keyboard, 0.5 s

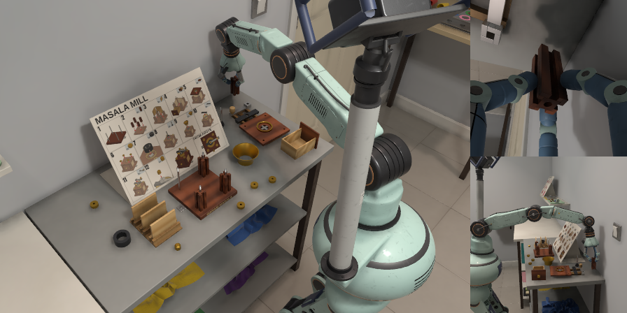R 14 941 1441, 9 96 25, -56 -16 81, 27, tips 0 -20 146, 19 10 146, -20 11 146. Base. Camera 1049, 1 68 73, 100 -2 0

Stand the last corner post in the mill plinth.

> a2 r99 s46 k1 e15 j2 x15
